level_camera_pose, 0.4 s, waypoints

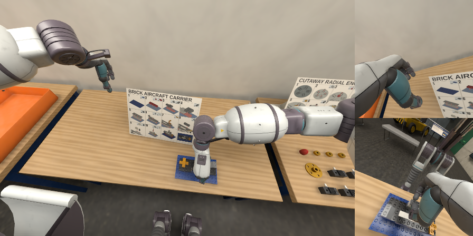R 118 642 145, 9 99 6, -22 8 -97, 2, tips 24 41 134, 27 71 135, 9 56 78. L -321 384 482, 0 100 0, 24 0 -97, 69, tips 21 -13 153, 30 -103 155, 6 -102 154. Base. Camera 735, 0 81 58, 100 0 0
R529660286509599506478508403002t500500500i500500500m500500500 L420596371500600500524500403069t500500500i500500500m500500500 B500500500

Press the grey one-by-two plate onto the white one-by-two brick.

R529662286509599506478508403000t501508496i501493496m500500501 L420596371500600500524500403068
